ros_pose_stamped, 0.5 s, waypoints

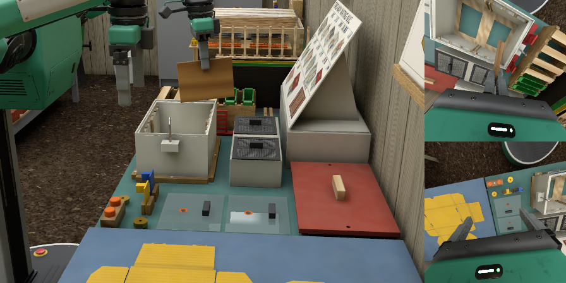R 426 -442 1067, 0 0 -100, 0 100 0, 110. L 520 -11 1014, 8 1 -100, -23 97 -1, 5. Base. Camera 649 -1402 1344, -7 93 -36, 100 8 0
right_pose: {position: {x: 0.4255, y: -0.4422, z: 1.0665}, orientation: {x: 0.000, y: -1.000, z: -0.001, w: 0.001}}
right_gripper: {position: 0.1100}
left_pose: {position: {x: 0.5200, y: -0.0109, z: 1.0144}, orientation: {x: -0.115, y: 0.993, z: -0.002, w: 0.040}}
left_gripper: {position: 0.0049}
base: {forward: 0.0000, left: 0.0000, turn_left: 0.000}

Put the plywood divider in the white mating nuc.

right_pose: {position: {x: 0.4254, y: -0.4424, z: 1.0667}, orientation: {x: 0.000, y: -1.000, z: 0.000, w: 0.001}}
left_pose: {position: {x: 0.4567, y: -0.0917, z: 1.0048}, orientation: {x: -0.001, y: 0.999, z: -0.001, w: 0.044}}
left_gripper: {position: 0.0000}
base: {forward: 0.0001, left: 0.0000, turn_left: 0.000}
